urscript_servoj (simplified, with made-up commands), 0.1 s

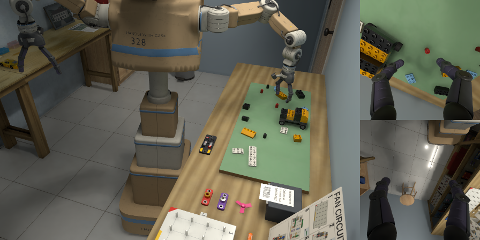R joints -38 147 45 85 -84 42 37, 403 -369 404, 0 0 -100, 0 100 0, 126, tips 0 -74 146, 0 74 147. L joints 87 134 -115 94 -62 0 74, -46 643 102, 0 0 -100, -91 -41 0, 71, tips 0 44 146, 0 -44 147. Torso joints 587. Base. Camera 1374 272 892, -82 -10 -57, -12 99 0
right: servoj([-0.6624, 2.5628, 0.7849, 1.4792, -1.4660, 0.7302, 0.6420])
right: rq_move(0)
right: set_thumb([0.000, -0.074, 0.146])
right: set_index([0.000, 0.074, 0.147])
left: servoj([1.5171, 2.3355, -2.0094, 1.6476, -1.0864, 0.0074, 1.2944])
left: rq_move(111)
left: set_thumb([0.000, 0.044, 0.146])
left: set_index([0.000, -0.044, 0.147])
set_torso([0.587])
set_base([0.000, 0.000, 0.0000])

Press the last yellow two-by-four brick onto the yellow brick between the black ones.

left: servoj([1.5754, 2.3539, -2.1011, 1.6207, -1.0370, -0.0232, 1.3238])
left: set_thumb([0.000, 0.045, 0.146])
left: set_index([0.000, -0.043, 0.147])
set_base([0.000, 0.000, 0.0004])
